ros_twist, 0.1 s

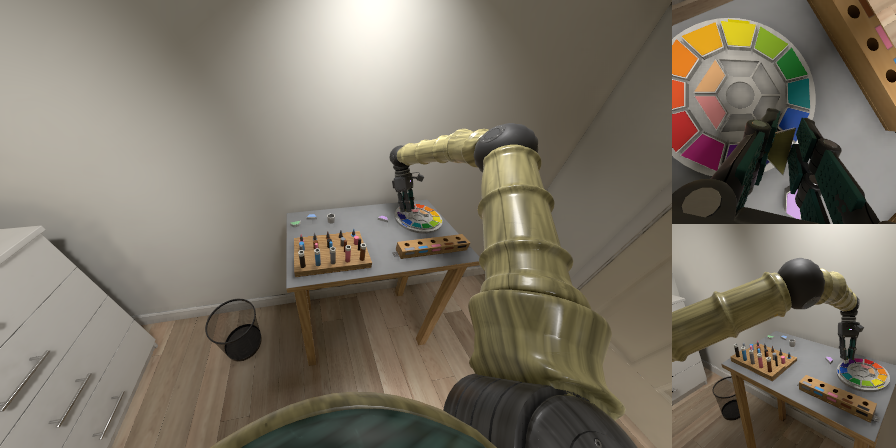R 760 -706 86, -38 -8 -92, -42 90 10, 22. Camera 128 -38 666, 71 -34 -62, -43 -90 0

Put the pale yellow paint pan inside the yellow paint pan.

twist: {linear: {x: -0.029, y: -0.112, z: -0.007}, angular: {x: 0.10, y: 0.03, z: 1.79}}
gripper: {position: 0.014}
